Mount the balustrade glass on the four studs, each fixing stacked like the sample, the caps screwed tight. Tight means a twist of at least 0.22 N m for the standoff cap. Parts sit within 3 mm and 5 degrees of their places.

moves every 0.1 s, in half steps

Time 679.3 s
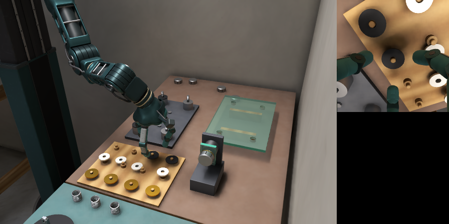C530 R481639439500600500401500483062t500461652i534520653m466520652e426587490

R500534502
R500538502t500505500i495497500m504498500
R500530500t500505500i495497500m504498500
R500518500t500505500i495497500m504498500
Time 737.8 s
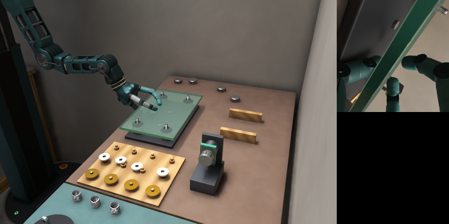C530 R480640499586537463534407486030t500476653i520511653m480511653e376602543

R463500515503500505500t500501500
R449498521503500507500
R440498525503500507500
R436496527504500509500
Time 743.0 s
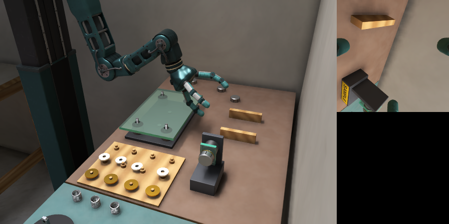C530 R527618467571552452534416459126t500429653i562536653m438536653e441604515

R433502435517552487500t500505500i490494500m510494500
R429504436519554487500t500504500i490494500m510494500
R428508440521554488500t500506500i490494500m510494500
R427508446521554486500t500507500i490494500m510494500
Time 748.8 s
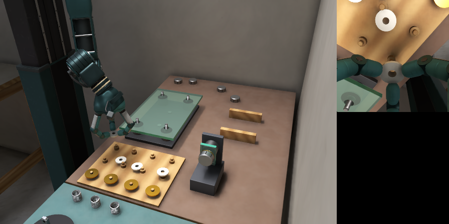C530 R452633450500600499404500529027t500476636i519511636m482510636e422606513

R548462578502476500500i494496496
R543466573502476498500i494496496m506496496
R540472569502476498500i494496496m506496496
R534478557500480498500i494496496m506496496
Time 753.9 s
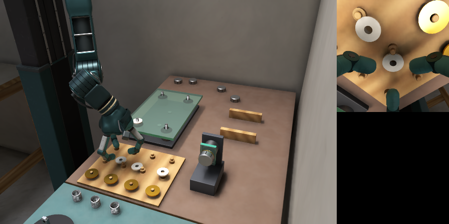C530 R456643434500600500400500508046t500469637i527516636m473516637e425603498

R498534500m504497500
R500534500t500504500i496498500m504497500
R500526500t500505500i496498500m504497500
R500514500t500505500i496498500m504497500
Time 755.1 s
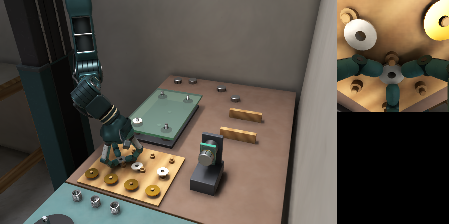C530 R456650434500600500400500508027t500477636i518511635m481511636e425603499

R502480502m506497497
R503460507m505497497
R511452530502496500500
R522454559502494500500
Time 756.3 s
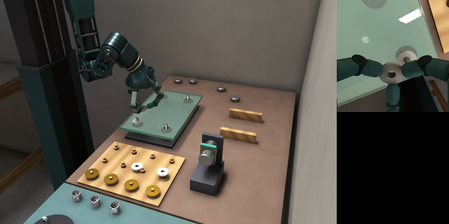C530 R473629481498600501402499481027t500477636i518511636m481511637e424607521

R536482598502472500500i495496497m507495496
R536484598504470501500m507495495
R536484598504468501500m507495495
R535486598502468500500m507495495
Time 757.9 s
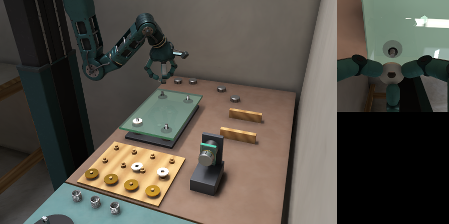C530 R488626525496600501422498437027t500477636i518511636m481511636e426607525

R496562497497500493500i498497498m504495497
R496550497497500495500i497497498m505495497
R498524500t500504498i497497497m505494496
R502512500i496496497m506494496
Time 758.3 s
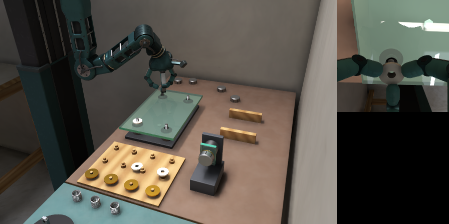C530 R488635525499600500422499437027t500477636i518511636m481511636e418608527

R502512500i496496498m506494496
R500516500i498497499m504495497
R498522500i498497499m504495497
R498524500t500503498i498497498m504495497
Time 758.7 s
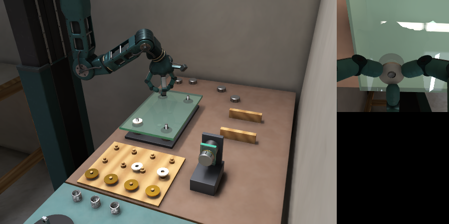C530 R488639525499600500422499437027t500477636i518511636m481511636e416607527

R498520500i498497498m504495497
R500510500i498497498m504495497
R500504500i498497498m504495497
Rt500504498i497497498m505494496
Ri497496498m505494496
Ri497497498m504495497
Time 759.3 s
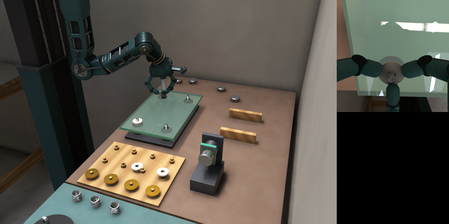C530 R488641525499600500422499437027t500477636i518511636m481511636e415607528

R500502500500498500500t500501499i499499499m502498499
R500502500500496500500t500499500i501500500m499500500
R500502500500494500500t500498500i501501500m499501500
R500498500500494500500t500498500i502501500m498501500
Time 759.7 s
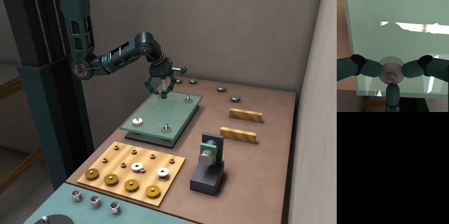C530 R488641525499600500425499434029t500475636i519511636m481511636e415607528

R500484500t500497500i503502500m497502500
R501470496t500494500i506503500m494503500
R496466479500506500500t500493501i508504501m492504501
R492468456500512500500
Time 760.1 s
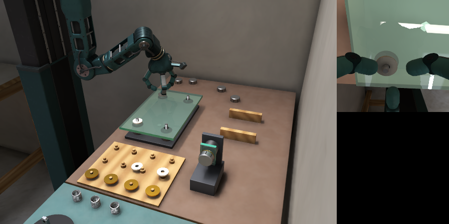C530 R487635522499600500423499436043t500469636i525515636m475515636e417608527

R489480431500520500500
R484490410500526500500
R482496401500526500500
R480498399500526502500
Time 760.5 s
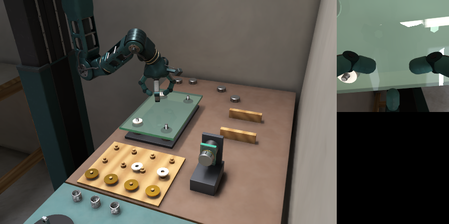C530 R484633502500600501413500451048t500467637i528516636m472516637e420608526

R480500399500524502500
R482502399498522500500
R482504399498520500500
R481504397498516502500
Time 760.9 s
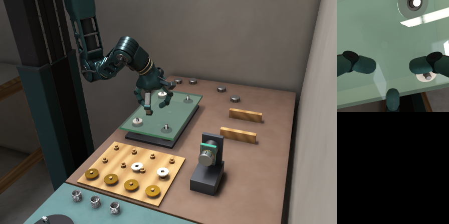C530 R479633480500600501406500466048t500467637i528516636m472516637e425607520

R482504399498514502500
R482506399498512500500
R482508399498510500500
R480508399498508500500
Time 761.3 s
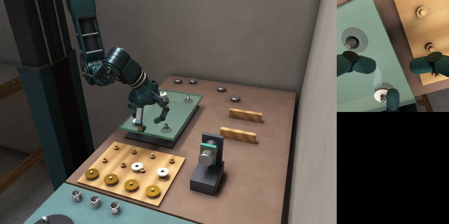C530 R475635457500600501403500475048t500467637i528516636m472516637e430605507

R482510401500506500500
R484512403500506500500
R484514412
R484516422498502502500
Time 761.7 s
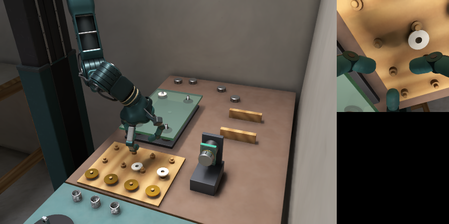C530 R471638437500600501402500478048t500467637i528516636m472516637e432600493

R487516437498502500500
R491518450498502500500
R494520466
R497518481
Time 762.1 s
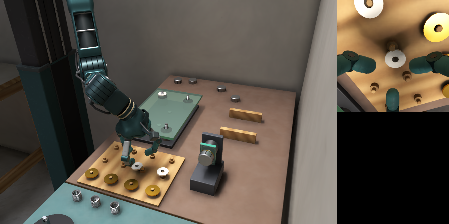C530 R469642427500600501402500479048t500467637i528516636m472516637e433596485

R498510491
R498504498
hold
hold
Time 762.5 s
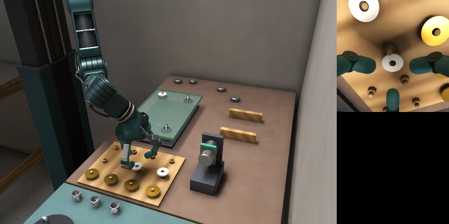C530 R469643426500600500402500479048t500467637i528516636m472516637e433595484

R502518500t500503500i498499500m502499500
R502536500t500505500i496497500m504498500
R500534502m505497500
R500524500t500504500i496497500m505497500
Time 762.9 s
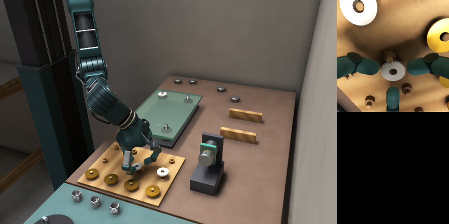C530 R469649426500600500402500479039t500472637i524514636m476514637e432596485

R500512500t500505500i496497500m505497500
R500504500t500505500i496497500m505497500
R500502500i496497500m505497500
R500502500t500503500i496497500m505497500
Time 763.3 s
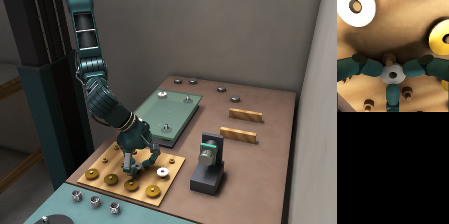C530 R469650426500600500402500479028t500477637i520511637m481511637e432596485

Rt500503500i496497500m502499500
Rt500504500i500500499m500500499
Rt500500499i497498498m504498498
Rt500502497i495497496m506496496
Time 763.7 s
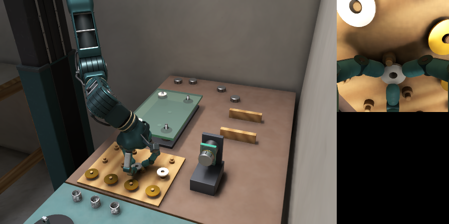C530 R469650426500600500402500479027t500478637i519511636m481511637e432596485

R500500500i495497497
R502482502
R505462507i495497497
R516452525t500504498i494497497m507496496
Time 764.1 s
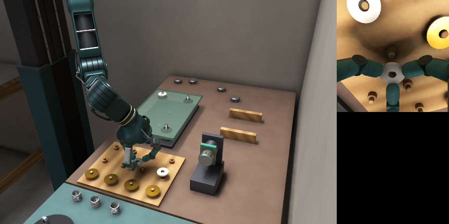C530 R470645427500600500402500479027t500477636i519511636m482511637e433596485

R528450548t500505497i493496496m508496495
R538450566502500502500
R545450576504500503500
R546454580504498503500
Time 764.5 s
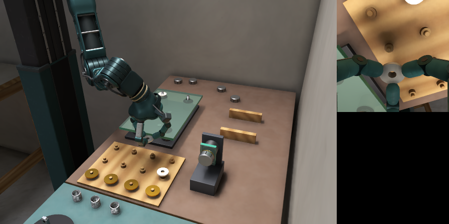C530 R479634442499600501402499479027t500477636i519511636m482511637e435599492

R546456578504498503500
R544462571504498503500
R539468564504496503500
R532476557502496502500
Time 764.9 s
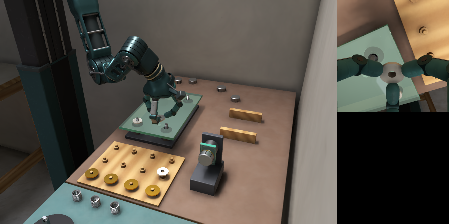C530 R488626457496600502403497476027t500477636i519511636m482511637e439600498

R526484546502496500500
R520494534502496500500
R514500523502496500500
R506502509
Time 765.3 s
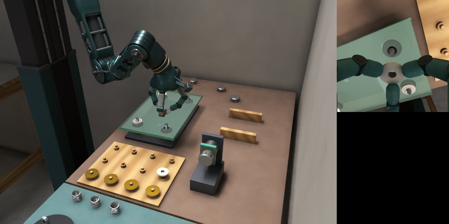C530 R492624464496600503404497474027t500477636i519511636m482511637e441601501

hold
R500500500
hold
R500506500
R500534500
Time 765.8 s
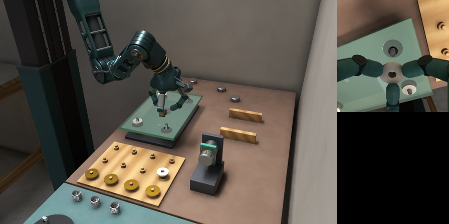C530 R492625464496600503404497474027t500477636i519511636m482511637e441601501

R498558500
R498548500
R500524500
R500512500
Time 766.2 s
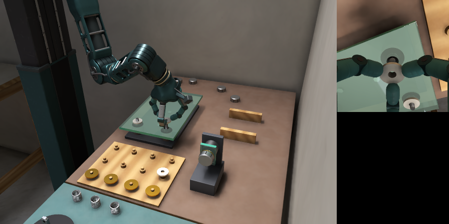C530 R492634464496600503404497474027t500477636i519511636m482511637e438602504

R500512500
R500516500
R500522500
R500524500
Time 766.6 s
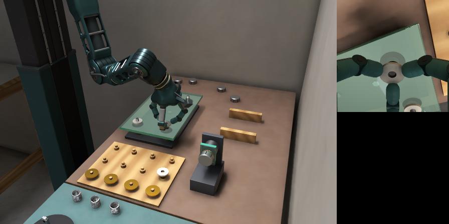C530 R492638464496600503404497474027t500477636i519511636m482511637e437603505

R500520500
R500510500
hold
hold
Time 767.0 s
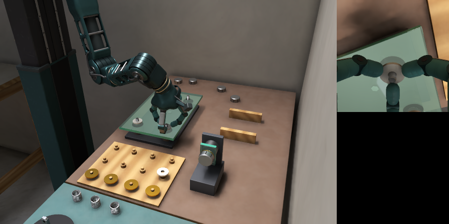C530 R492640464496600503404497474027t500477636i519511636m482511637e437603506

R500502500500502500500t500502499i497498499m504497498
R500502500500504500500t500501500i499500500m501500500
R500502500500506500500t500499500i501500500m499500500
R500500500500506500500t500498500i502501500m498501500
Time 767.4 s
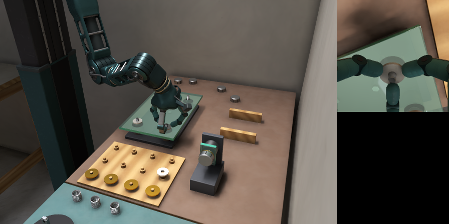C530 R492641464496600503403497476027t500477636i519511636m482511637e437603506

R500486500t500497500i503502500m497502500
R501468496500502500500t500496500i504502500m495503500
R499464473500506500500t500492501i508504500m492505500
R497472449498510500500t500493500
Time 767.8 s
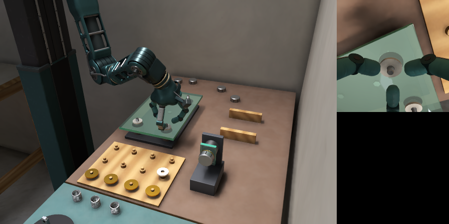C530 R491635462496600503402497479037t500472636i523513636m477513637e438602504

R496486422498512500500
R494498403498514498500
R493506395496516497500
R493510395496514497500
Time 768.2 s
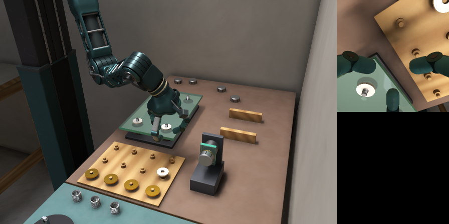C530 R490634442498600502401498490048t500467636i528516636m472516637e441597492

R494514403496512497500
R495514416496510497500
R497514430496508497500
R497516442
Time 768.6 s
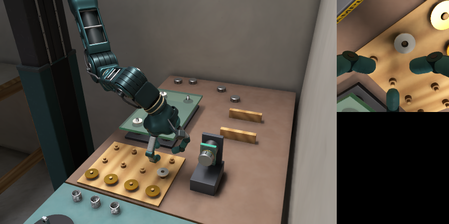C530 R489637423500600501400500498048t500467636i528516636m472516637e443590480

R497516461498502500500
R499514475498502500500
R500510490498502500500
hold
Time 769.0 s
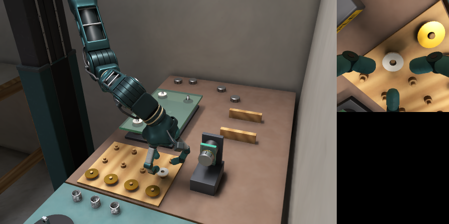C530 R489641417500600500400500500048t500467636i528516636m472516637e443587476

hold
hold
R500518498t500503500i498499500m502499499
R500536498t500505500i496498500m504498499
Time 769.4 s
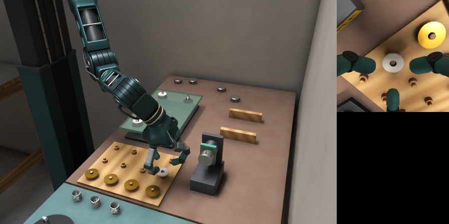C530 R489642417500600500400500500047t500468636i528516636m472516637e443587476

R500534498m505497500
R500524500t500503500i496498500
R500514500t500505500i496498500m504498500
Ri496498500m504497500
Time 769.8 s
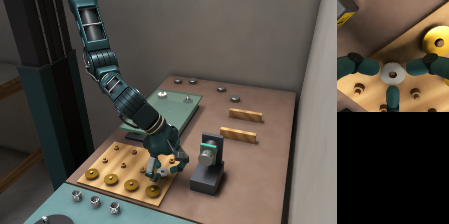C530 R489648416500600500400500500037t500473636i523513636m477513637e443587476

R500502500t500504500i496498500m504497500
Rt500503500i496498500m504498500
Rt500503500i496498500m504497500
Rt500503500i499500500m501500500
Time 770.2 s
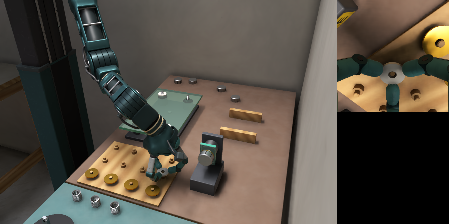C530 R489648416500600500400500500028t500477637i519511637m481511637e443587476

Rt500499499i499499499m502499499
Rt500501498i496498497m504498497
R500500500i495497497m505497496
R502482502t500502499
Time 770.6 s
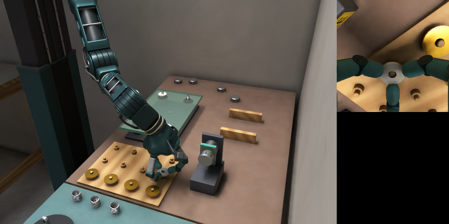C530 R489648417500600500400500500027t500478636i519511636m481511636e443587476

R502464509500498500500t500503499i495497497m506497497
R510462532500494500500t500504498i494496496m506496496
R515470562500490500500i493496496m507496496
R519472581500486500500
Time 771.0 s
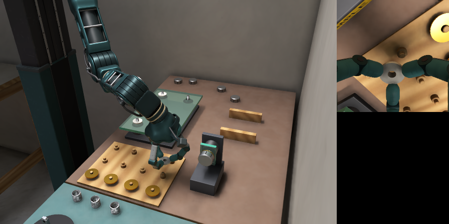C530 R490641423500600500400500495027t500477636i519511636m482511636e443591481

R523474592500482500500
R525476596500480500500
R523478596502480500500
R523480594502480500500
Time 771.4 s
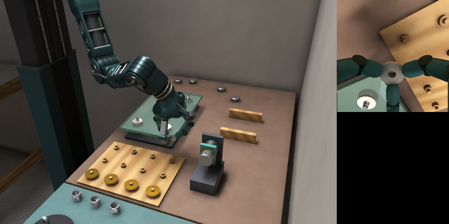C530 R496635444500600499402500481027t500477636i519511636m482511636e442597493

R523480594502478500500
R523480596502476500500
R525482596502476500500
R525482594502474500500
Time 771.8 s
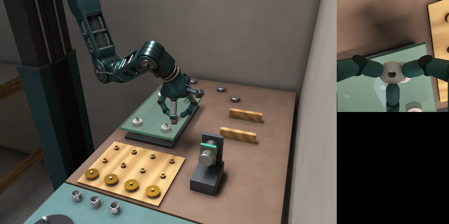C530 R501631465500600499407500464027t500477636i519511636m482511636e443601503

R523482594502474500500
R523484596500472500500i494496497m506496497
R523484596500472500500i493496496m507496496
R525484594502472500500i495496497m505496497
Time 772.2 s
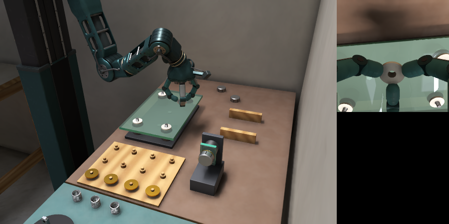C530 R506627487500600499416500445027t500477636i519511636m482511636e444602510

R523486592502472500500i494496496m506496496
R521488585502474500500t500505497i494496496m506496496
R519490575502476500500i494496496m506496496
R517494562502480498500i494496496m506496496
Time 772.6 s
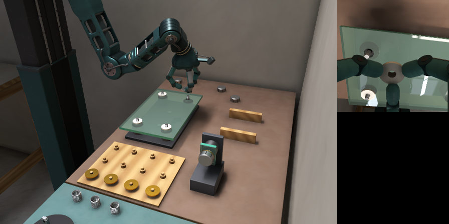C530 R511624505500600499429499429027t500477636i519511636m482511636e447602515

R513496551502484498500
R509500536500488500500
R506504523500492500500
R504504513
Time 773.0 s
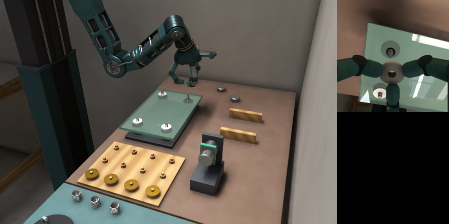C530 R513624514500600499436500423027t500477636i519511636m482511636e449602517

hold
hold
hold
hold
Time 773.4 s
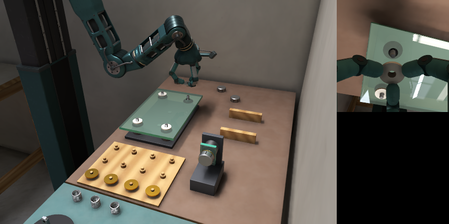C530 R513624515500600500436500423027t500477636i519511636m482511636e448602518

R498534498
R498564498
R498552500
R498524500
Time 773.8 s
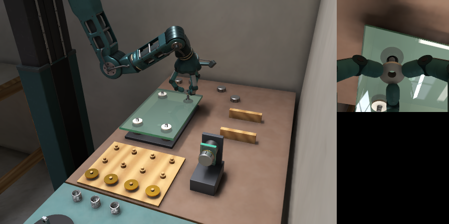C530 R513634515500600500436500423027t500477636i519511636m482511636e444603519

R500512500
R500510500
R500516500
R500522498
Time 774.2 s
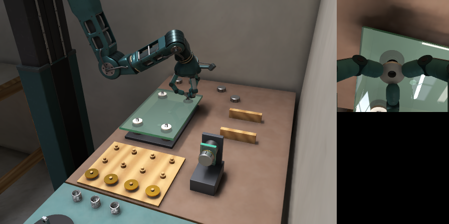C530 R513637515500600500436500423027t500477636i519511636m482511636e443604519

R498524500
R498520500
R500512500i494495496m506495497
hold
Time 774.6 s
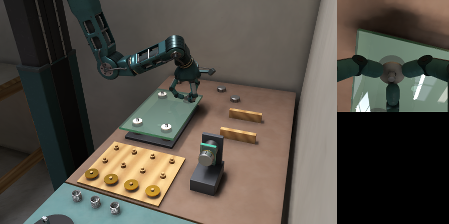C530 R513641514500600500436500423027t500478636i519511636m482511636e442604520

hold
Rt500502498i497497498m503498498
R500502500500504500500t500501500i499500500m500500499
R500502500500506500500t500499500i501501500m499501500
